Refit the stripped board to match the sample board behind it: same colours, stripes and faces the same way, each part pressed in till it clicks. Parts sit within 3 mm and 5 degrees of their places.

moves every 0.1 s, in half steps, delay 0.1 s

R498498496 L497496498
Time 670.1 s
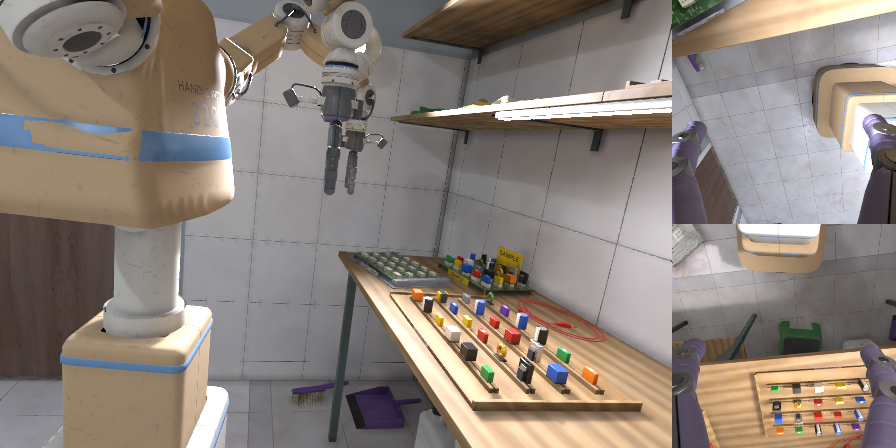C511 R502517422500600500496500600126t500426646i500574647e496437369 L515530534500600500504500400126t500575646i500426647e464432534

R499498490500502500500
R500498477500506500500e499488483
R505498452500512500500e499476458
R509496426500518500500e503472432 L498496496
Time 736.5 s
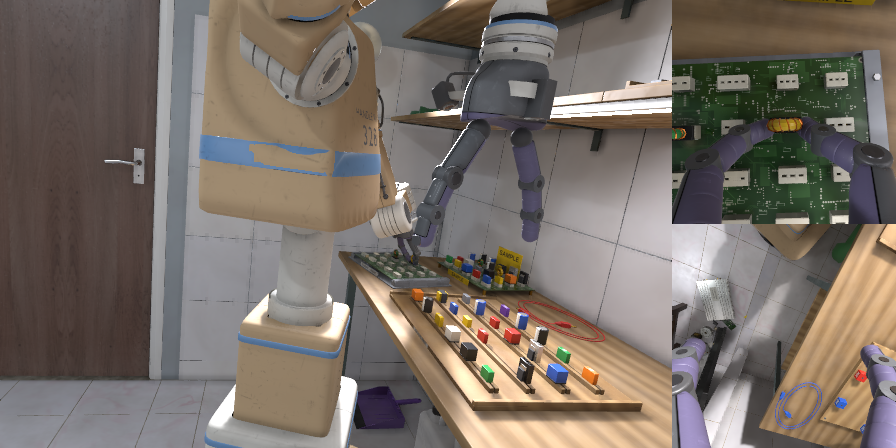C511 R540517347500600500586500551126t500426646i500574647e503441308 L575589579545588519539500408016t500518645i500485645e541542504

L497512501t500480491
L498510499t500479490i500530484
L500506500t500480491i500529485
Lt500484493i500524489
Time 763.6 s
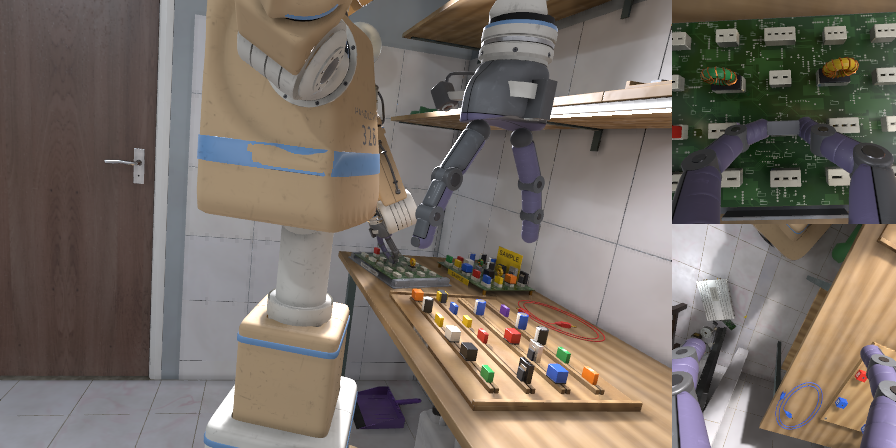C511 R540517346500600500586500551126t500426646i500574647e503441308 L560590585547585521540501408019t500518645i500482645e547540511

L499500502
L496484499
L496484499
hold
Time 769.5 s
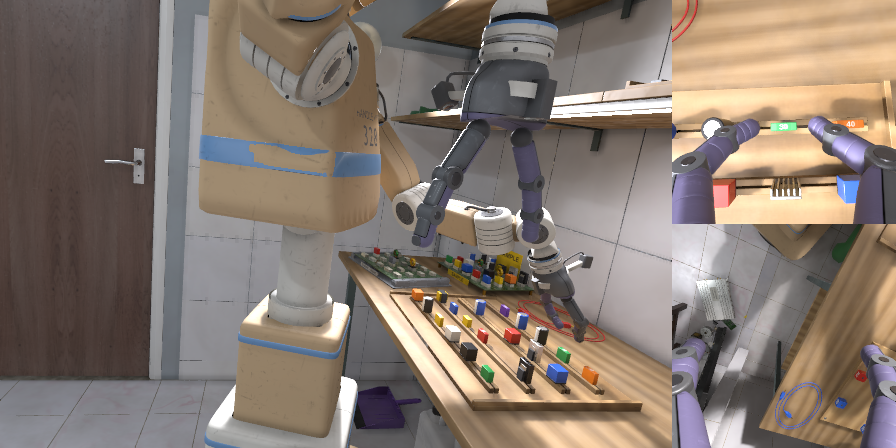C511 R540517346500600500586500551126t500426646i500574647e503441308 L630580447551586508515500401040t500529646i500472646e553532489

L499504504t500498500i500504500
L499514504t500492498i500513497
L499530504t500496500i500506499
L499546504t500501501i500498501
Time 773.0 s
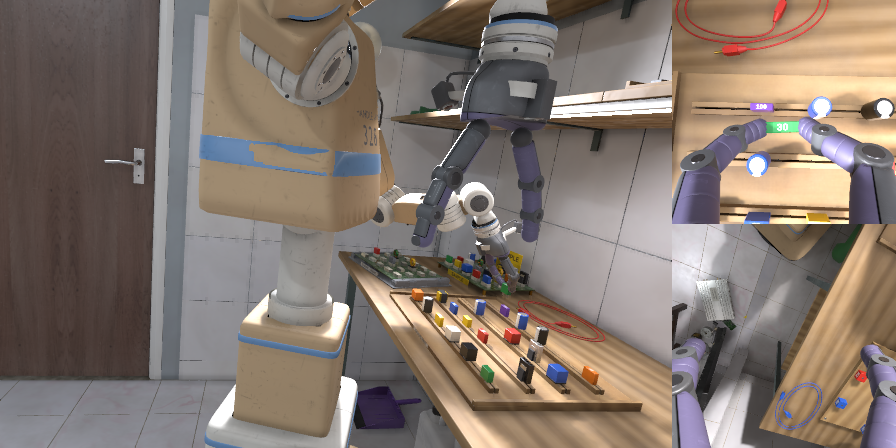C511 R540517347500600500586500551126t500426646i500574647e503441308 L615574496551586511522499402022t500519645i500480646e539540531

L455498603500494500500
L454498601502494501500e416520498
L452498600e419520478
L451498597503494499500e429520456
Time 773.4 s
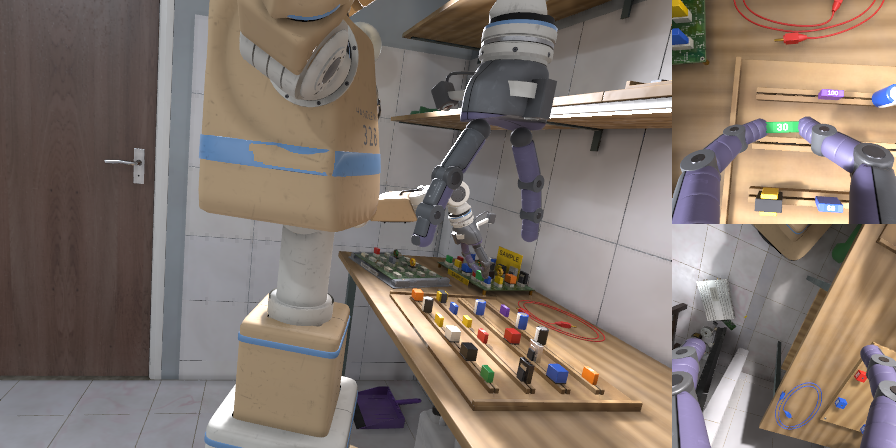C511 R540517347500600500586500551126t500426646i500574647e503441308 L606574517550586512525499403022t500519645i500480646e521544534

L447498598e443520433
L442500598502494501500e465518418
L438502597502494501500
L437504595504494501500
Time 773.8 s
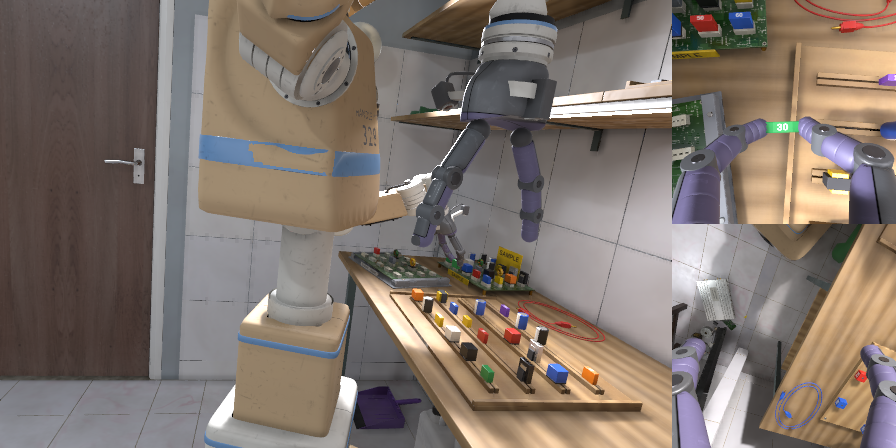C511 R540517347500600500586500551126t500426646i500574647e503441308 L595573537550586513527499404022t500519645i500480646e509548519

L432506593504494501500
L430506590501494503500
L427506589501494503500
L425506586501494503500
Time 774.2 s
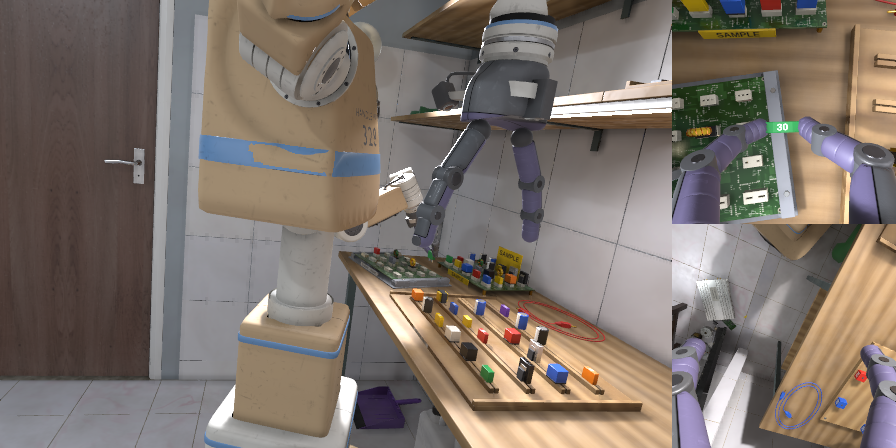C511 R540517346500600500586500551126t500426646i500574647e503441308 L581573556550585515530499405022t500519645i500480646e514549506

L422506583501494503500
L423504581501494503500
L424506579499494502500
L419506580
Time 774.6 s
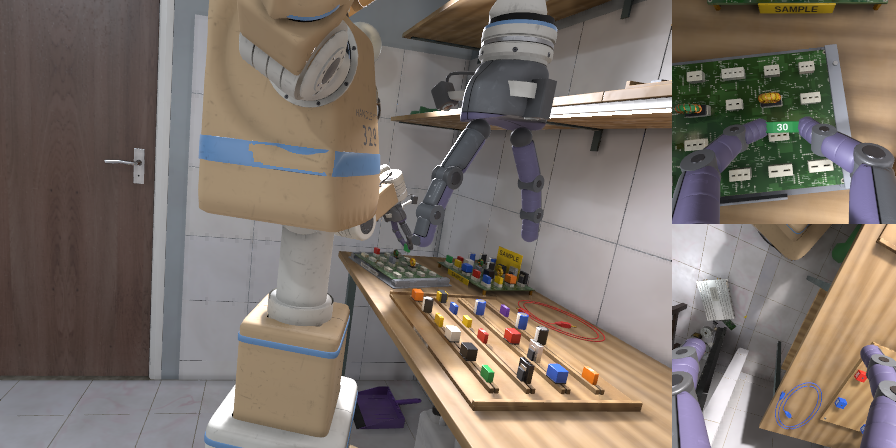C511 R540517347500600500586500551126t500426646i500574647e503441308 L566574574549585517534500406022t500519645i500480646e519549511

L420504576499496502500
L419502575501494503500
L419502573e491488562
L426502565500496500500e490486560
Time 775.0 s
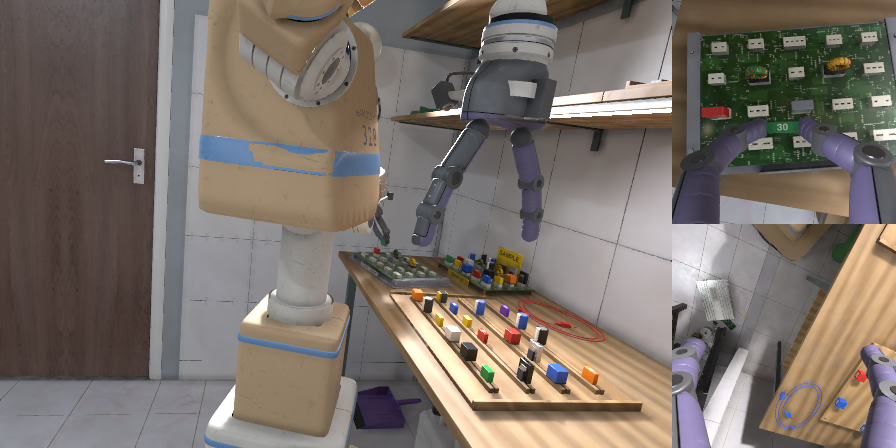C511 R540517347500600500586500551126t500426646i500574647e503441308 L549575590548586519537500407022t500519645i500480646e521547523

L434502555500496500500e492484552
L449502542
L467500527501498503500
L482498515501498503500
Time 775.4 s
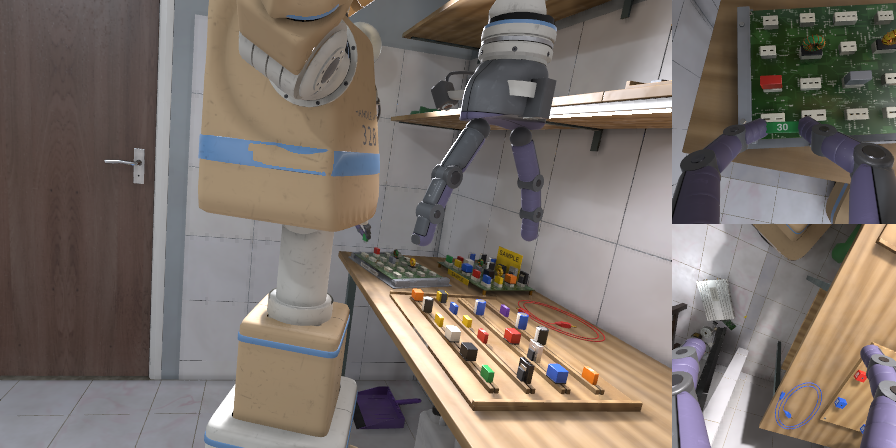C511 R540517347500600500586500551126t500426646i500574647e503441308 L536576602549585519539499408022t500519645i500480646e519544535

hold
hold
hold
hold
hold
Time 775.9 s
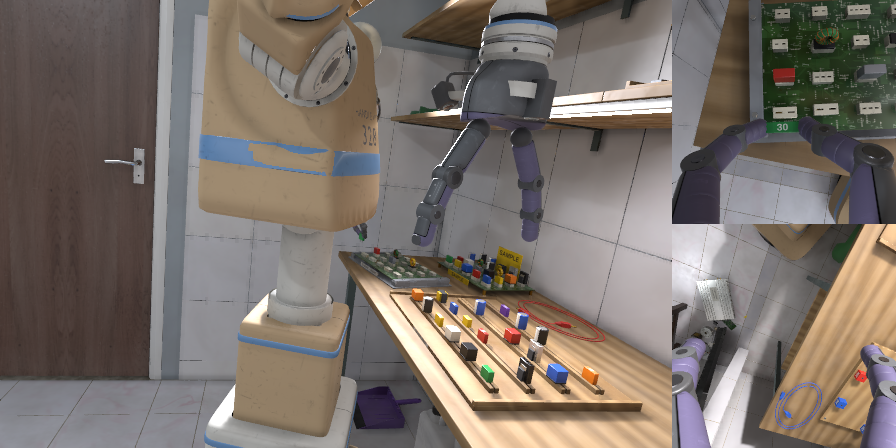C511 R540517347500600500586500551126t500426646i500574647e503441308 L534576604547586520539500408022t500519645i500480646e519543537

L499498497
hold
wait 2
L505500504
L513504507
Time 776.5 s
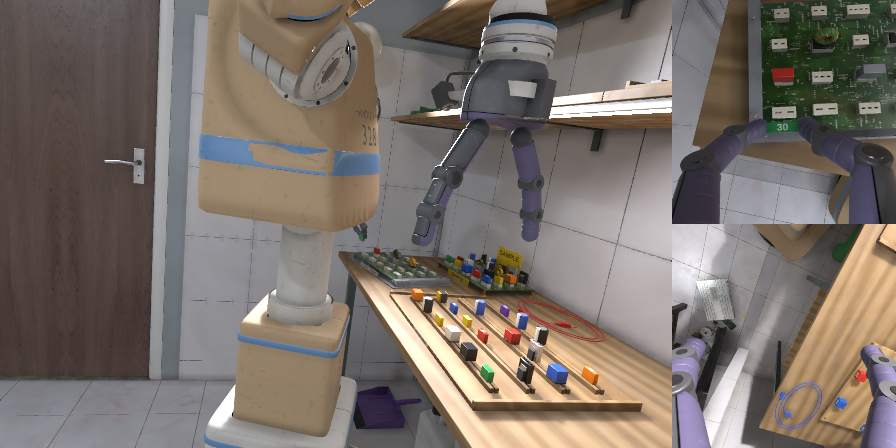C511 R540517347500600500586500551126t500426646i500574647e503441308 L534576604547586520539500408022t500519645i500480646e519543536

L520512509
L520522509
L512532508500498500500
L503538503
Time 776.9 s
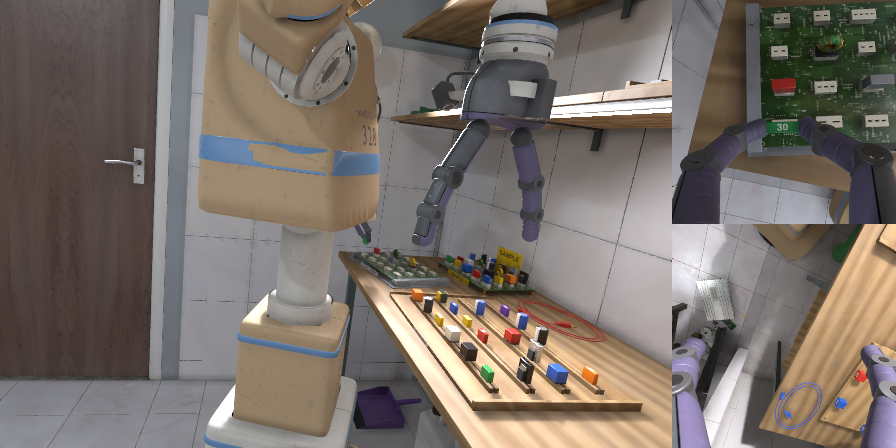C511 R540517347500600500586500551126t500426646i500574647e503441308 L538580606547586520539500408022t500519645i500480646e524542537

L500532500
L498520499
L498514499
L498516499
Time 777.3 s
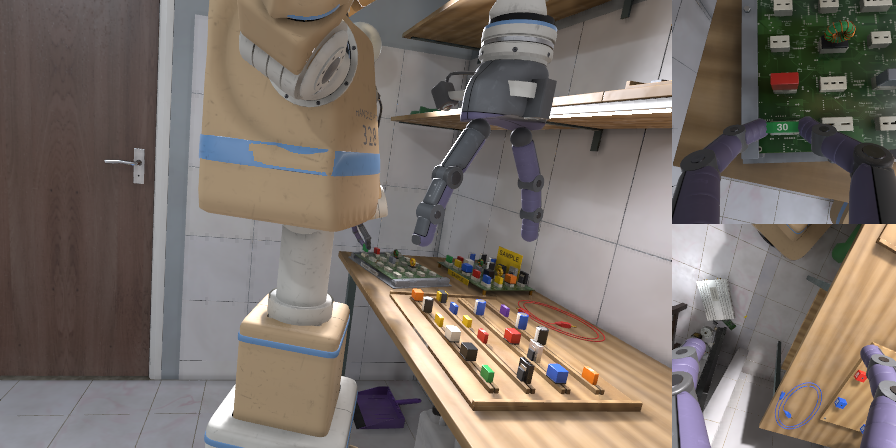C511 R540517347500600500586500551126t500426646i500574647e503441308 L538587606547586521540500408022t500519645i500480646e530540538

L498518499
L499522502i500542476
L499522502t500471485i500543474
L501512503
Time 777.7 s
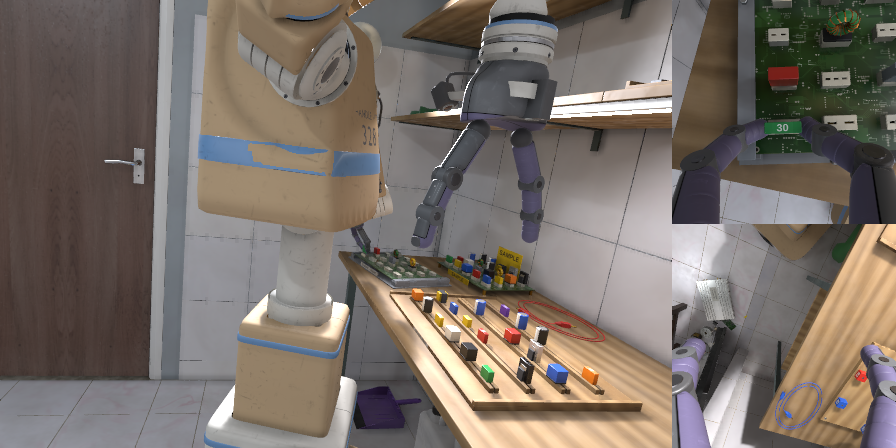C511 R540517346500600500586500551126t500426646i500574647e503441308 L538590606548586521540500408022t500519645i500481645e533539538

hold
hold
L496494501
L496486501
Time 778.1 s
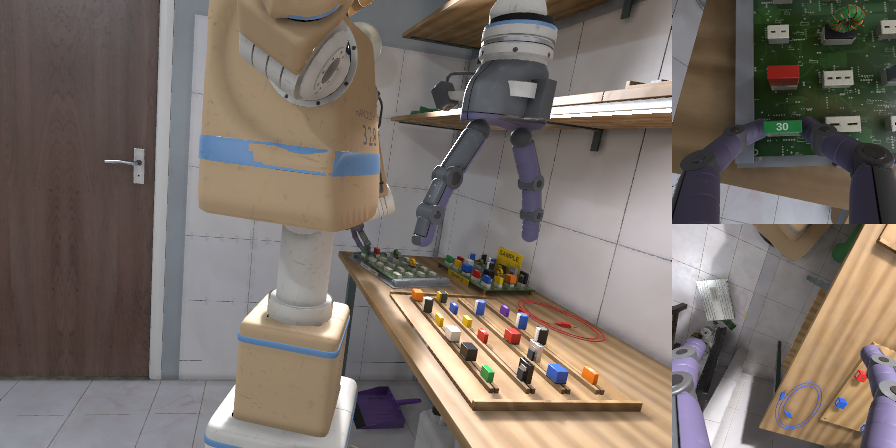C511 R540517347500600500586500551126t500426646i500574647e503441308 L539591606547586520540500408022t500519645i500481646e534538539

L496484501
hold
L496488499
hold
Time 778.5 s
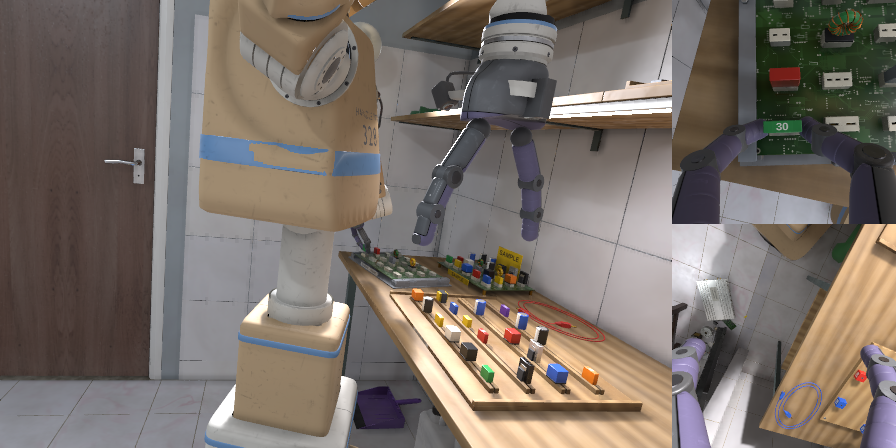C511 R540517347500600500586500551126t500426646i500574647e503441308 L538589606547586521540500408022t500519645i500480646e533539538

hold
hold
L499498497
L499500496
L499504497
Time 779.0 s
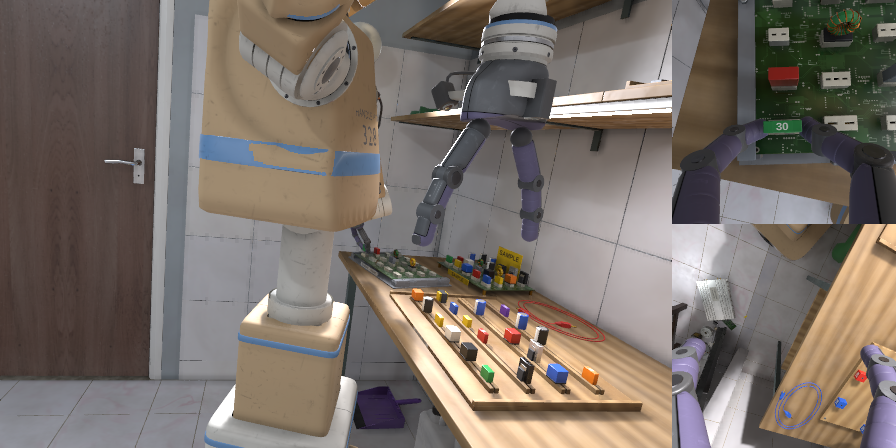C511 R540517347500600500586500551126t500426646i500574647e503441308 L538589606547586521540500408022t500519645i500480646e533539538

L498508499
L498510499
L498514499
L500518500
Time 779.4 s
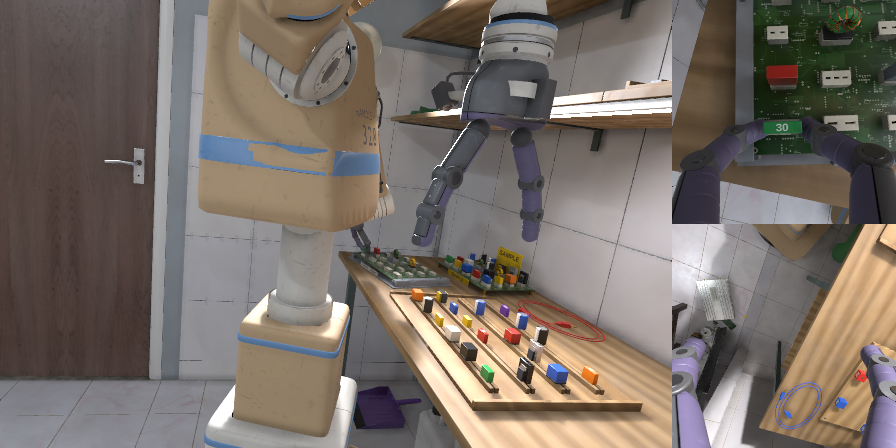C511 R540517347500600500586500551126t500426646i500574647e503441308 L538590606547586521540500408022t500519645i500480645e534539538

L500520500
hold
L498504499
L496498499
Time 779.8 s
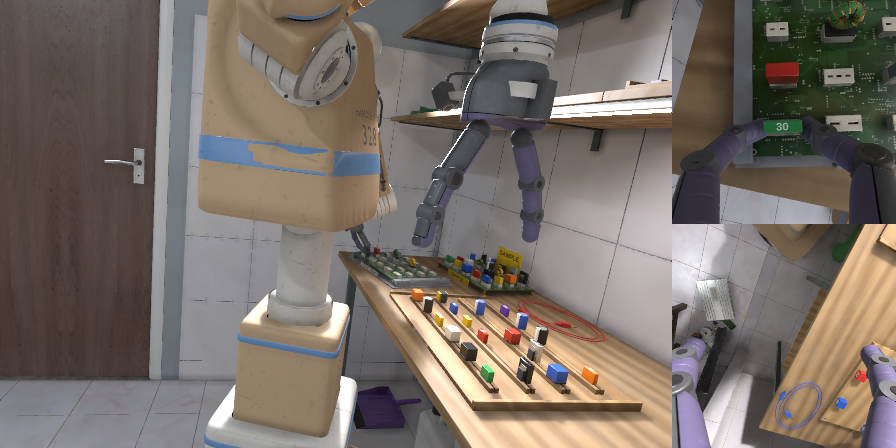C511 R540517346500600500586500551126t500426646i500574647e503441308 L539592606547585521540500408022t500519645i500481645e536538539

L498498499
L498498499
hold
hold
Lt500484494i500524490
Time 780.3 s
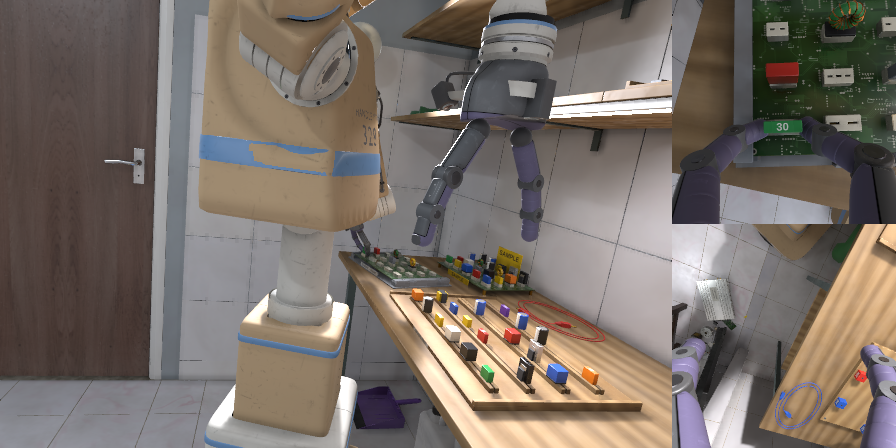C511 R540517347500600500586500551126t500426646i500574647e503441308 L538592606547586521540500408023t500519645i500480646e535538538

Lt500501500i500501500
Lt500502500i500498500
Lt500504500i500496500
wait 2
Lt500502500
Lt500502500i500499500
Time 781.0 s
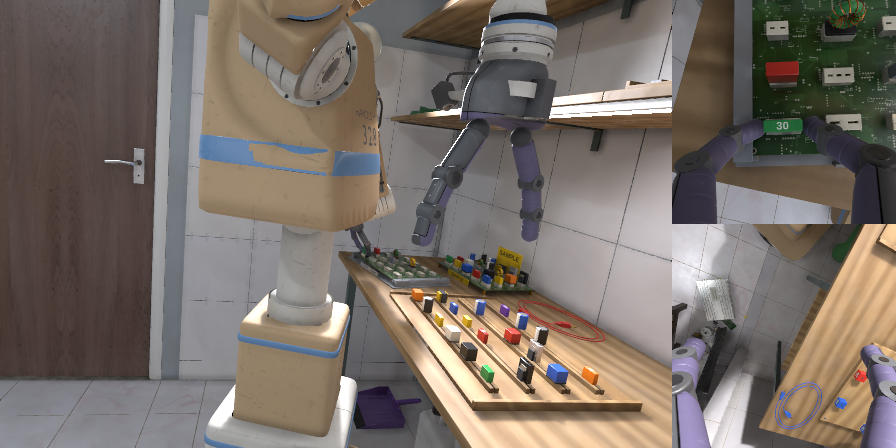C511 R540517347500600500586500551126t500426646i500574647e503441308 L538592606547586521540500408031t500524646i500476646e535538538

L498490499t500502500i500498501
L498478499
L496458499
L498436499
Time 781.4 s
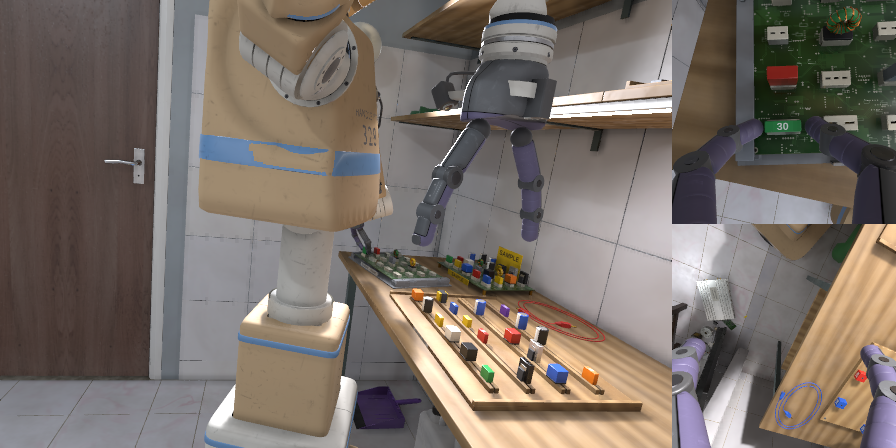C511 R540517347500600500586500551126t500426646i500574647e503441308 L538589606547586521540500408035t500526646i500475647e533539538

L510434491t500504500i500496500
L526446480501504498500
L546466465499506497500
L566480451499506497500
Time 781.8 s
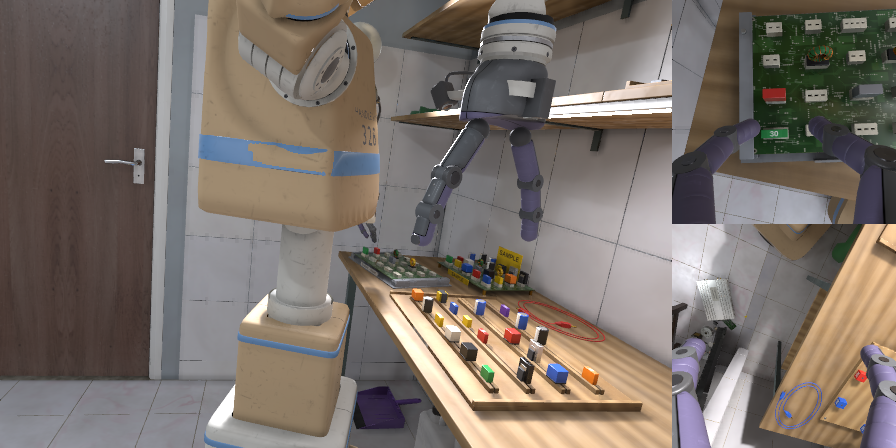C511 R540517347500600500586500551126t500426646i500574647e503441308 L542577603547586520539501408041t500529646i500471647e524543535

L579492439501506498500
L583494432501508498500
L583494427499508497500
L578496423499508497500
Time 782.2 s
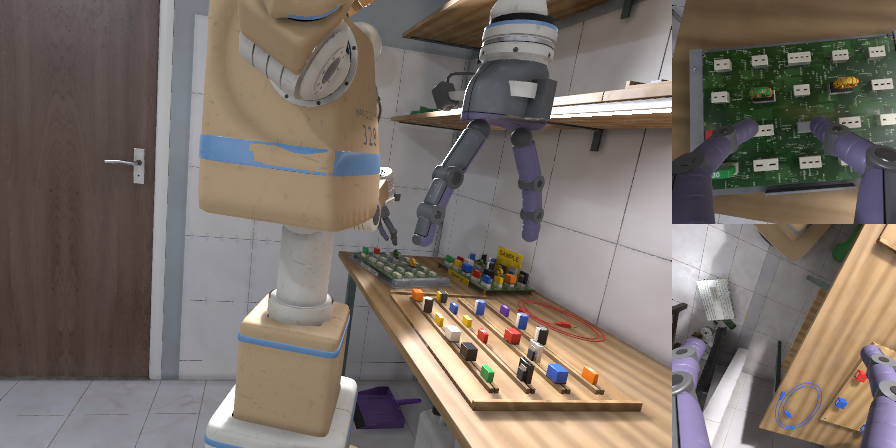C511 R540517347500600500586500551126t500426646i500574647e503441308 L559576590548586518535500406043t500530646i500471647e524546525

L571498419501508498500
L565498412501508498500
L555498409499508497500
L549500403499508497500
